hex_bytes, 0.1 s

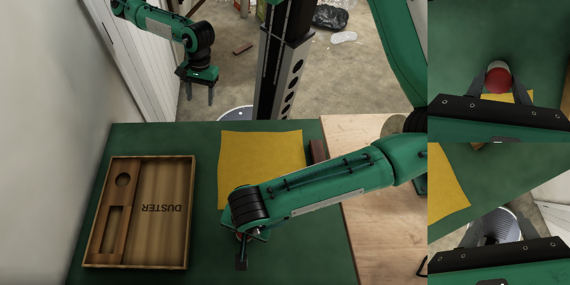R -93 626 547, -9 97 -23, -94 0 34, 65. L 31 685 133, -1 100 -1, -93 -1 37, 48. Base. Camera 732, -6 86 51, 100 7 0

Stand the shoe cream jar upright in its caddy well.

80080080080080080068D7FE8017F9800800800A78800800800
